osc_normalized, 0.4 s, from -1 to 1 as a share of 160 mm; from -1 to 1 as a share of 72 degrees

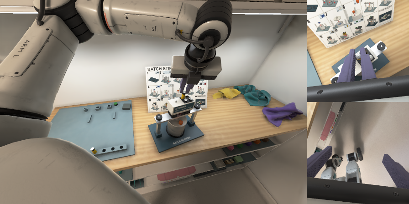R 360 -280 1129, 0 0 -100, -43 -90 0, 128. L 517 133 1123, 47 19 -86, 40 -92 2, 13. Base. Head 33 40. Camera 141 46 1359, 64 42 -64, 54 -84 0

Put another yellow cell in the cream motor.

[0.000, 0.000, 0.000, 0.000, 0.000, 0.000, -1.00, 0.001, 0.000, -0.064, 0.000, 0.000, 0.000, 1.00, 0.000, 0.000, 0.000, 0.000, 0.000]
